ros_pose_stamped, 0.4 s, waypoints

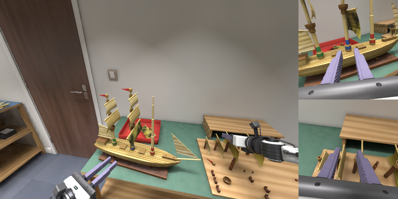R 605 -552 163, 84 -21 -51, -28 -96 -7, 42. L 545 106 146, 75 -66 -9, -66 -75 0, 30. Base. Camera 161 -14 624, 91 -14 -40, -15 -99 0
right_pose: {position: {x: 0.6054, y: -0.5517, z: 0.1626}, orientation: {x: 0.858, y: -0.138, z: 0.493, w: 0.040}}
right_gripper: {position: 0.0425}
left_pose: {position: {x: 0.5453, y: 0.1062, z: 0.1456}, orientation: {x: 0.690, y: -0.261, z: 0.632, w: 0.237}}
left_gripper: {position: 0.0296}
base: {forward: 0.0000, left: 0.0000, turn_left: 0.000}

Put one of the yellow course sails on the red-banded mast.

right_pose: {position: {x: 0.5958, y: -0.5859, z: 0.1462}, orientation: {x: 0.854, y: -0.144, z: 0.492, w: 0.082}}
left_pose: {position: {x: 0.5456, y: 0.1061, z: 0.1456}, orientation: {x: 0.690, y: -0.261, z: 0.632, w: 0.237}}
